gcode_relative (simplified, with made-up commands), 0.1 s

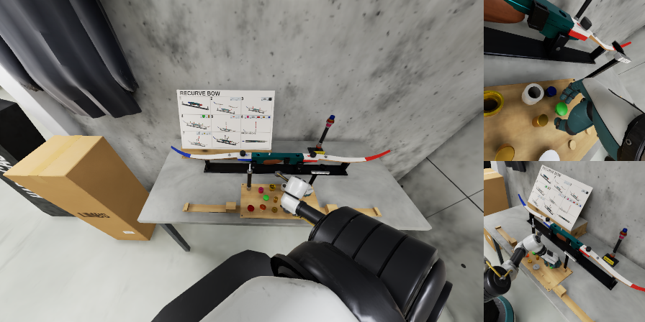R 258 -530 27, 0 0 -100, 14 -99 0, 39, tips 15 20 124, 24 74 125, 6 74 125, -10 40 66, -22 39 60. Base. Head -34 47. Camera 55 -51 756, 56 -38 -73, -57 -82 0

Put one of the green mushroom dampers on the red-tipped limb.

G91 G1 X0.1 Y0.0 Z-0.4 A0.0 B0.0 C0.0 S38.7
